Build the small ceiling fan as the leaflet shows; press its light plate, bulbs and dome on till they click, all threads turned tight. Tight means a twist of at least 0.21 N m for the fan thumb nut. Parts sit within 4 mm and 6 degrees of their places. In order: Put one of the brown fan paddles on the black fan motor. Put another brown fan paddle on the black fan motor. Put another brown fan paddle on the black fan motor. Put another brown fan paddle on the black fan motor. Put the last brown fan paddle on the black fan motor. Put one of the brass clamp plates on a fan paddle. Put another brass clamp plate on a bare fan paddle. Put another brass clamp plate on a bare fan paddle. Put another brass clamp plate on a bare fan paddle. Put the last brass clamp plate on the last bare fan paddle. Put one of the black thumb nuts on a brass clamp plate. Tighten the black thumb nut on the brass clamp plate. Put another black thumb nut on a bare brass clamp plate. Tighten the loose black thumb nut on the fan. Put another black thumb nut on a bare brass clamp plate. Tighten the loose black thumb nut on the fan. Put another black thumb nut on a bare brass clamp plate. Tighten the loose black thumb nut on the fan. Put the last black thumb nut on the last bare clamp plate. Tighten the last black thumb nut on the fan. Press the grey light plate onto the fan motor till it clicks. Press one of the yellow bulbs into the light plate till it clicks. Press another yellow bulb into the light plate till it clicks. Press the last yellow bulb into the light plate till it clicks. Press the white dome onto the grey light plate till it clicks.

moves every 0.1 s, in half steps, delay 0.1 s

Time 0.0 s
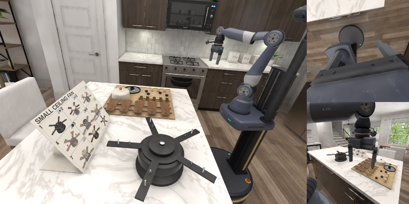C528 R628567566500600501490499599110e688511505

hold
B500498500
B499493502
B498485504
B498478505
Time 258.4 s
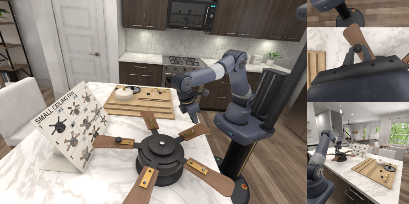C528 R558607407544589514528501404026e603537443

R501536494
R502534496499500502500
R503526499
R501516503
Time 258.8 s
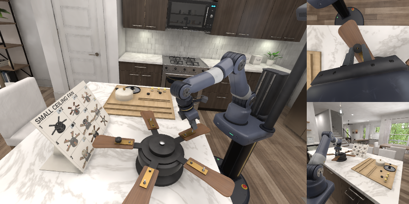C528 R558615406544589514529501404026e601539441

R501510503
R501506503
R502502501
R501502503
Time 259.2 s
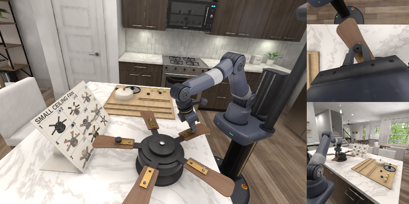C528 R558617406544589514529501404026e601540441

hold
R503498504
hold
hold
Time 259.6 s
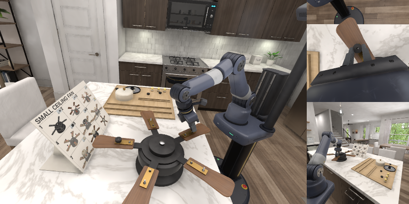C528 R558618406544589514529501404026e601540441

hold
R502504501
R502510501
R504510502
R504506502500506500500
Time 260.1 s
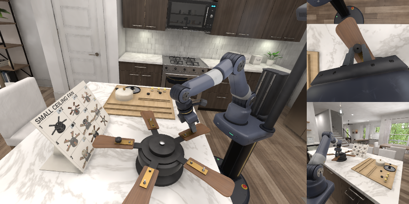C528 R558619406543589514529501404026e601540441

R504504502500530500500
R504504502500560500500
R505504503500588500500
R505504503500608500500
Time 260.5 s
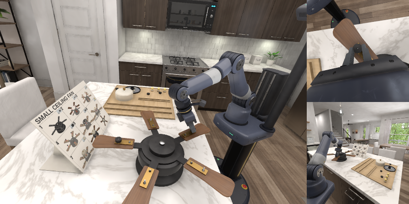C528 R557619406545589504507501400026e600539444

R505504503501614498500
R506506501501612498500
R506506501503614499500
R506506501504614497500
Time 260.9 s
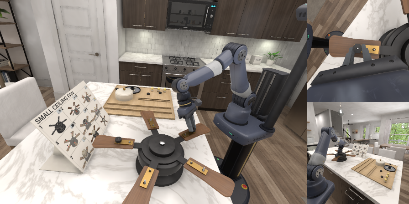C528 R557619406533589468431499427026e608528455

R506506501502614496500
R506508501502612496500
R506508501502602496500
R506508501502594496500
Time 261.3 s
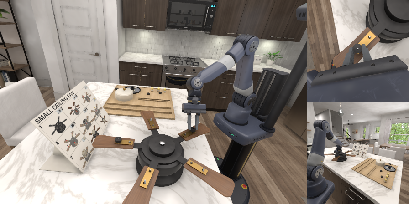C528 R557619406497588453400499504026e623519462

R505508503500584496500
R505508503500572496500
R505508503500564496500
R505508503500562496500
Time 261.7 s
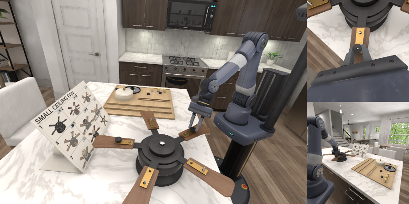C528 R557619406470588463422499562026e633515462

R505508503500562496500
R504508505500562496500
R504508505500562496500
R504508505500564496500
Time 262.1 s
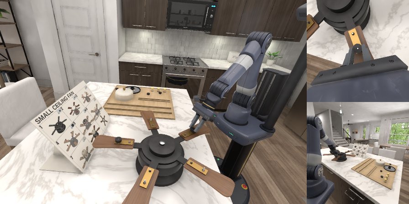C528 R558619405457588480458500591026e635515459

R504508505500574496500
R504508505499586497500
R503508504499596497500
R502508505499606497500
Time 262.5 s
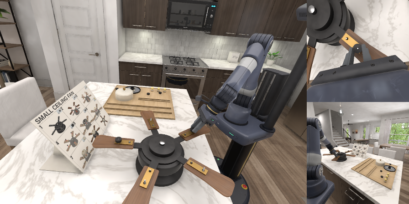C528 R558619405453588505511501599026e633517452

R502506505498612499500
R502506505498614499500
R503504504500614500500
R503504504500616500500
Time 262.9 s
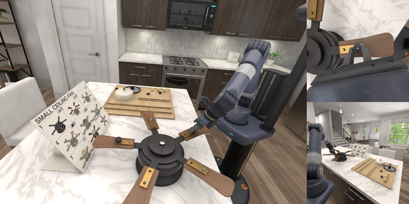C528 R558619405472589536580501560026e624525440

R503504504500616500500
R503502504500614500500
R503502504500606500500
R503502504500590500500
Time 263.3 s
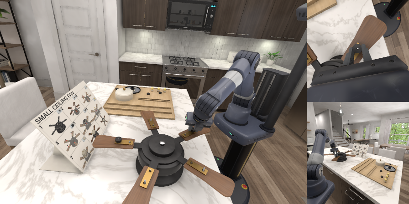C528 R558619405509589545598501479026e611537433

R503500504500562500500
R503500504500528500500
R503500504500508500500
hold
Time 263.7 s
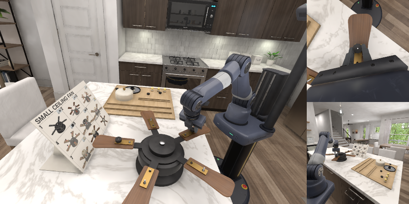C528 R558619406528589536578500437026e605540435

hold
R504502502499470502511
R504502502496434503500
R503500504492410502500
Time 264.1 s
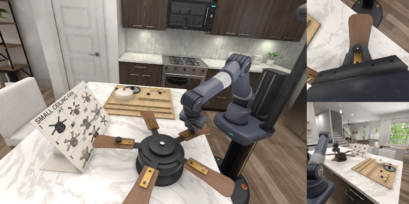C528 R558620406525589537582501443031e606540435

R500500504487394502500
R501500503488386500500
R501500503489384499500
R501500503489384494500
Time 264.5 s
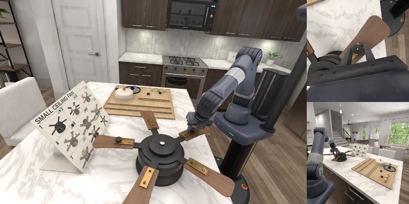C528 R558620406494592538599501515037e617530437

R503500504490386492500
R501500503493386492500
R501500503493386492500
R501500503496390491500
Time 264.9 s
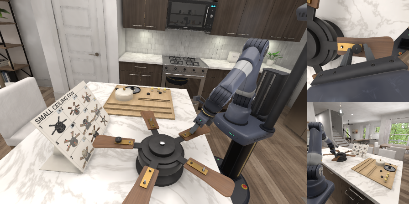C528 R558620406473595516552500585037e627521447

R502498501499396490500
R500500500500400491500
R500500500502400492500
R501500503505396491500
